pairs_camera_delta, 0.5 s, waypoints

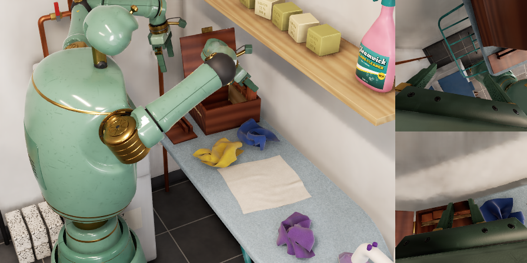R 186 -160 1947, 62 46 63, 39 52 -76, 34. L -112 -258 2069, 18 82 54, -18 57 -80, 110. Base. Camera 2016, -1 -82 -58

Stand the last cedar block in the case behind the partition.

R: position x=+0 y=+11 z=+7 rotation rx=-0.4 ry=-0.2 rz=+0.2 grip=-17 | L: position x=+0 y=+0 z=+0 rotation rx=+0.0 ry=+0.0 rz=+0.1 | base forward=+0 left=+0 turn_left=+0.0
